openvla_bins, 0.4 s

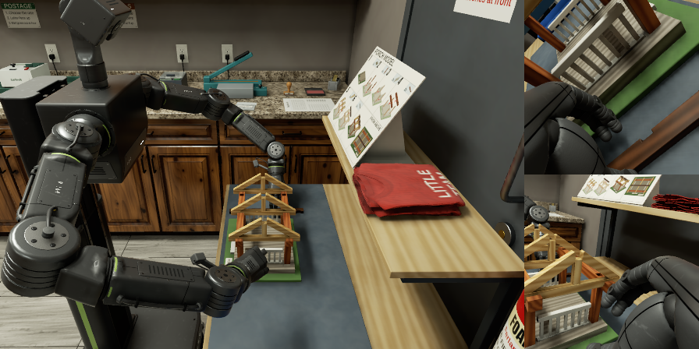R -38 210 850, -15 34 93, 77 -55 32, 34, tips 12 16 104, 20 62 105, 5 63 105, -9 34 55, -18 33 50. L 41 115 1342, 0 87 49, -1 -49 87, 35, tips 12 -15 105, 20 -64 106, 5 -63 105, -8 -34 56, -18 -33 50. Base. Camera 812, 0 -87 -50

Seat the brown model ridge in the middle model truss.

128 127 129 128 128 128 106 128 128 128 128 128 128 128 128 128 128 128 128 128 128 128 128 128 130 128 128 128 113 128 128 128 128 128 128 128 128 128 128 128 128 128 128 128 128 128 128
